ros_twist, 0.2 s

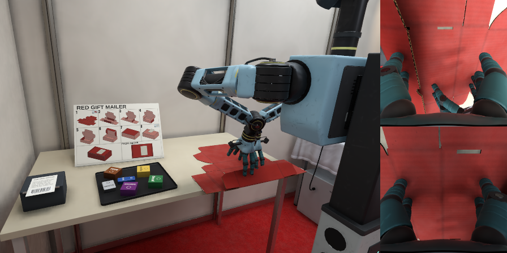R 410 -45 794, 0 0 -100, -100 1 0, 112, tips 19 -67 131, 19 66 131, -19 66 131, -19 -67 131. L 356 71 842, 29 0 -96, 96 -1 29, 112, tips 18 65 131, 19 -71 129, -19 -72 128, -19 66 131. Base. Camera -376 666 1273, 87 -40 -28, -41 -91 4

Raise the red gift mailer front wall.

right_twist: {linear: {x: 0.002, y: 0.001, z: -0.001}, angular: {x: 0.00, y: 0.00, z: 0.00}}
right_gripper: {position: 0.102}
right_thumb: {thumb_x: 0.000, thumb_y: 0.006, thumb_z: 0.000}
right_index: {index_x: 0.000, index_y: 0.000, index_z: 0.000}
right_middle: {middle_x: 0.000, middle_y: 0.000, middle_z: 0.000}
right_ring: {ring_x: 0.000, ring_y: 0.006, ring_z: -0.001}
left_twist: {linear: {x: -0.084, y: 0.003, z: 0.070}, angular: {x: 0.00, y: 0.00, z: 0.00}}
left_gripper: {position: 0.100}
left_thumb: {thumb_x: 0.000, thumb_y: 0.000, thumb_z: 0.000}
left_index: {index_x: 0.000, index_y: 0.008, index_z: 0.003}
left_middle: {middle_x: 0.000, middle_y: 0.013, middle_z: 0.005}
left_ring: {ring_x: 0.000, ring_y: 0.000, ring_z: 0.000}
cmd_vel: {linear: {x: 0.000, y: 0.000}, angular: {z: 0.00}}
